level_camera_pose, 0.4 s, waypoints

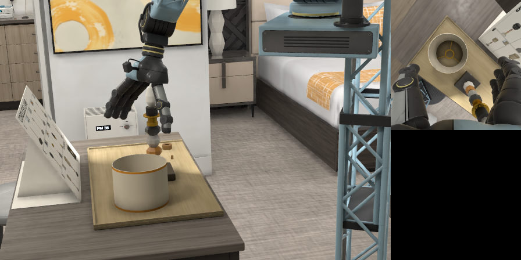R -166 450 1648, -22 95 -20, -76 -3 65, 152, tips 0 -97 173, 30 99 172, 0 100 171, -30 100 172. Camera 683, -1 28 96, 100 3 0
R459613662478595480424497565152t500500500i500500500m500500500r500500500

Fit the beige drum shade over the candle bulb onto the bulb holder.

R458620652463589472437499578152t500492496i500503499m500502500r500503500
